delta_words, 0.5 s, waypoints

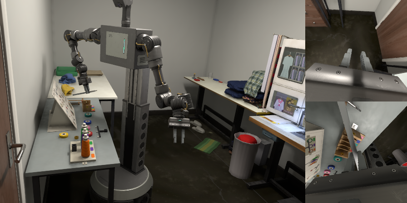R -515 610 1964, 30 94 -16, 48 0 88, 11. L 187 565 1091, 2 77 -64, -100 0 -3, 28. Base. Camera 750, 3 31 95, 100 -9 0

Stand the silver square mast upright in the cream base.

R right 36 up 31 near 200 tipnear 9 cw 14 tipright 12 close 5 L right 0 B500500500
